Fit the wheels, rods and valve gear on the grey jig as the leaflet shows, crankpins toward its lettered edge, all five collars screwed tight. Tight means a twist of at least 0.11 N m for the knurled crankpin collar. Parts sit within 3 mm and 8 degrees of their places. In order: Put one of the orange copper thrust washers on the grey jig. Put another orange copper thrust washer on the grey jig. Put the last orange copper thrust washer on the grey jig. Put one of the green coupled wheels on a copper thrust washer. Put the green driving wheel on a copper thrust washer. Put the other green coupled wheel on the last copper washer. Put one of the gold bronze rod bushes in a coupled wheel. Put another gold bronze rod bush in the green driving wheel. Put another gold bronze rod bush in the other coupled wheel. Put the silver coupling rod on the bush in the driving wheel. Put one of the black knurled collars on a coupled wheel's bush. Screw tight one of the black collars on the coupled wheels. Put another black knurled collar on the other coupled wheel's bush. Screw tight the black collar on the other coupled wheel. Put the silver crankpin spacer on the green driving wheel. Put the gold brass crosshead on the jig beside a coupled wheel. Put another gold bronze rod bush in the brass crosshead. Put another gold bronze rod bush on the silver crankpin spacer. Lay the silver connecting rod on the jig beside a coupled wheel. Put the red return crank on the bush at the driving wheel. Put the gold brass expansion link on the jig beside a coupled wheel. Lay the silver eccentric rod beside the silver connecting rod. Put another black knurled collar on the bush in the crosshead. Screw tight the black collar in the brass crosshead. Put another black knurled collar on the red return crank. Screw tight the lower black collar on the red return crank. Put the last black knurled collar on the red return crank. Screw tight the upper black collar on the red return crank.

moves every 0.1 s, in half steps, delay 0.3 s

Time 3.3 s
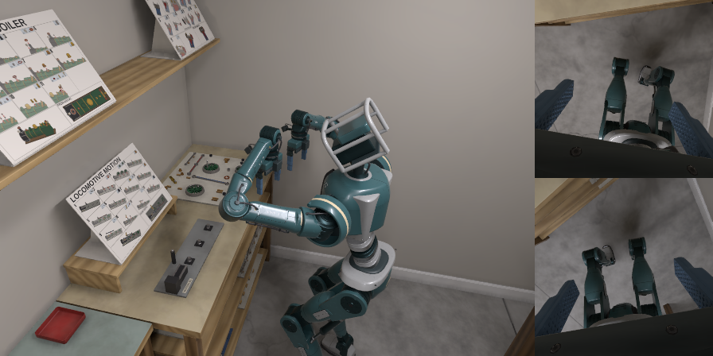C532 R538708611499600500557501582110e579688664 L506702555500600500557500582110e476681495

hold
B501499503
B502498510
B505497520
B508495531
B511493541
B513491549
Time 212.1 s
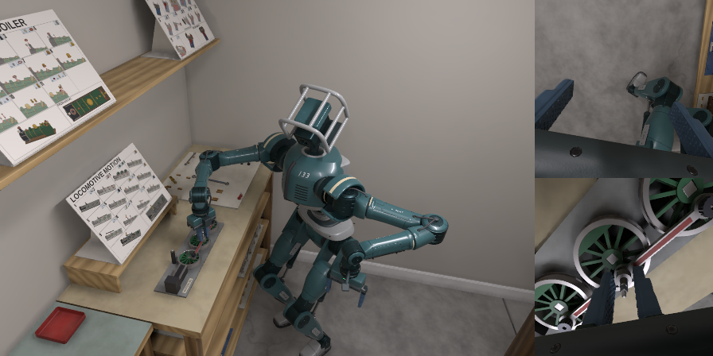C532 R439762550500600500569500572024e440715624 L574769479500600500416500554110e646706500

R500466500
R498434508
R491438547498502499500
R483466595501504498519
R475488624500508500500
R476496628500508500500
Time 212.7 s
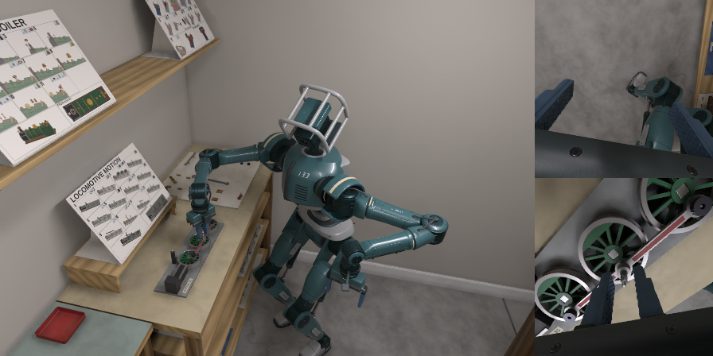C532 R439756550500600499569500572024e440712624 L574769479500600500416500554110e646706500

R478500629500510500500
R478500629501512498500
R477502626501512498500
R476500628502514501500
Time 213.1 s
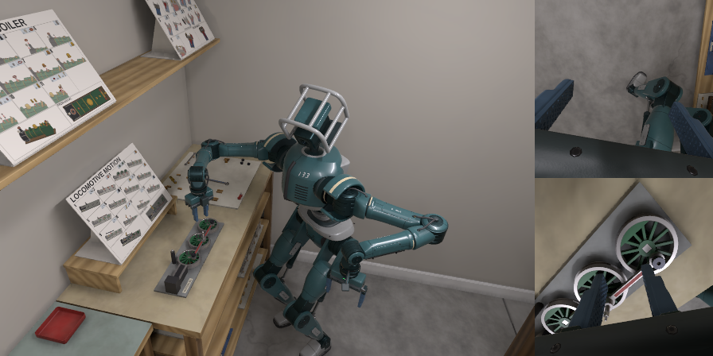C532 R434751572500600499572501569043e440710646 L573769479500600500416500554110e646706500

R477500626502514501500
R476500628502514501500
R476500628500514500500
R478500629500516500500
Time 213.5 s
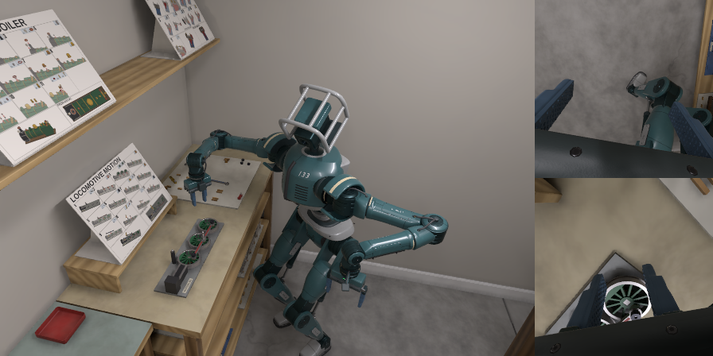C532 R428751602500600499579501561043e451709676 L574769479500600500416500554110e646706500

R477500626502516501500
R477500626502516501500
R476500628500516500500
R478500629500516500500
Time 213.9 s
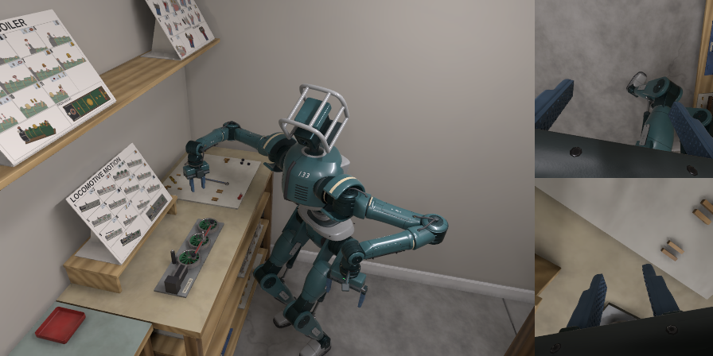C532 R423751629499600498585502552043e466706693 L574769479500600500416500554110e646706500

R478500629502514501500
R477500626502514501500e541492523
R476500628502514501500e535498518
R477500626500512500500
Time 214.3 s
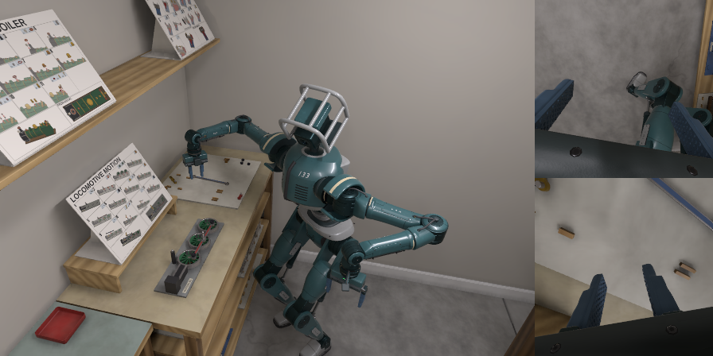C532 R418751655499600498591502542043e478702702 L574769479500600500416500554110e646706500

R477500626502510501500
R477502624502510501500
R480508613502508501500
R482516599502506501500
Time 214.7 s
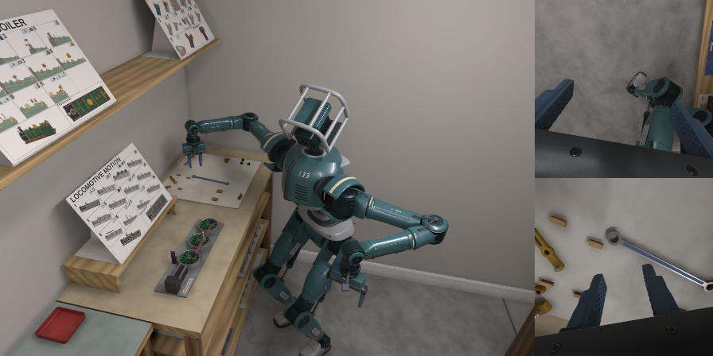C532 R412751682499600498594501534043e484701705 L574769479500600500416500554110e646706500

R486526569502504501500
R492532539
R496524515
hold
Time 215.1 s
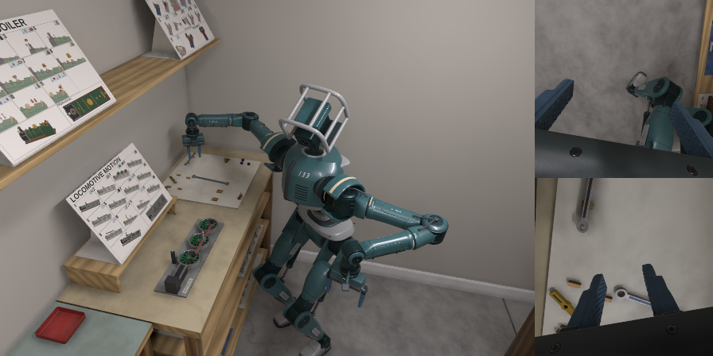C532 R408753703499600499596501529043e483701705 L574769479500600500416500554110e646706500

hold
R498500499500502500500
R498500499
hold
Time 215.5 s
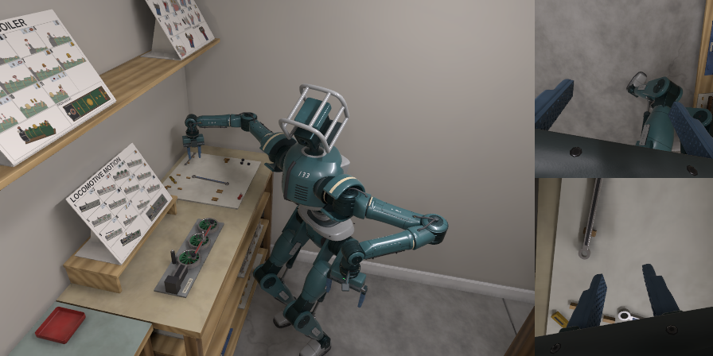C532 R407757708499600499596501528043e482701704 L574769479500600500416500554110e646706500

hold
hold
B501502502
B505507508
B510515517
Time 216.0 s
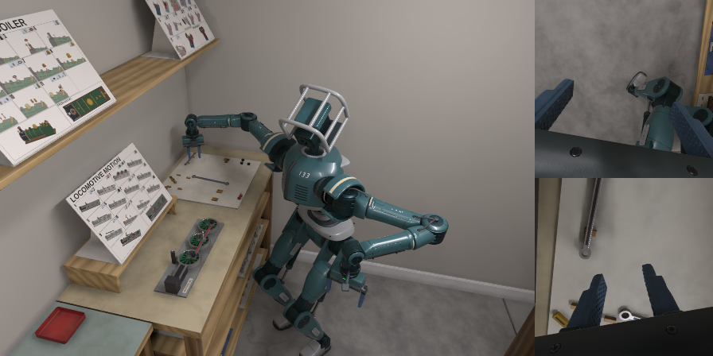C532 R407757708499600499596501527043e482701704 L574769479500600500416500554110e646706500

B514523526
B518529532
B520533536
B521534538
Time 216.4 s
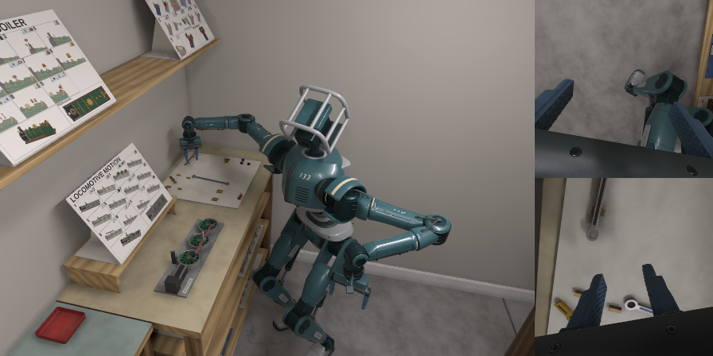C532 R402757695499600499595501531043e477701695 L578769473500600500414500551110e649706497

B520533537
B518530534
B515524527
R501500502 B511518520
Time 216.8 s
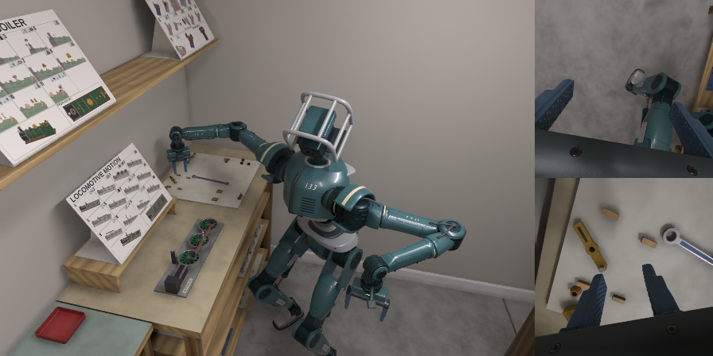C532 R392757661499600499591501542043e467701669 L592769460500600500409500541110e660706492

B506510511
hold
hold
hold
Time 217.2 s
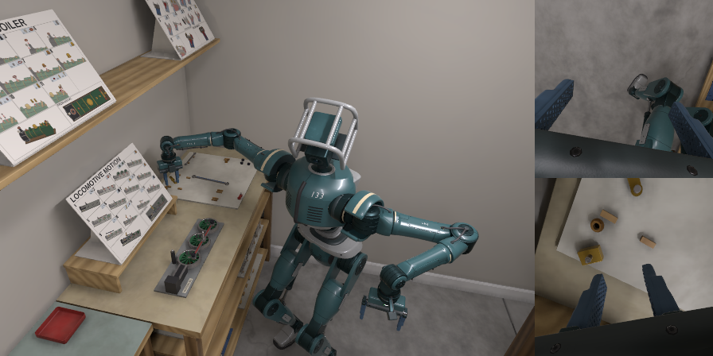C532 R389757641499600499588501547043e463701654 L600769452500600500406500535110e666706489

hold
hold
hold
hold
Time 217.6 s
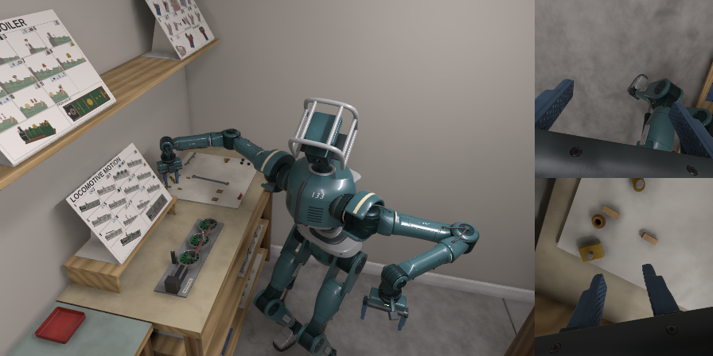C532 R389757642499600499588501547043e463701654 L600769453500600500406500535110e666706489

R481492501
R464486503
R452492502
R449502503
R460514502
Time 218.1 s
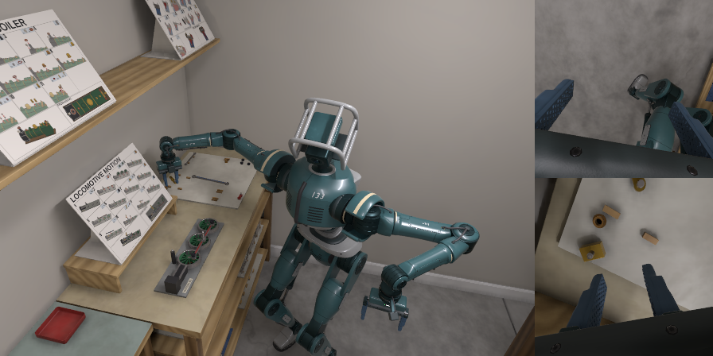C532 R388756642499600499588501547043e462702653 L600769453500600500406500535110e666706489

R477520502
R491520502
R498514501
R500508500
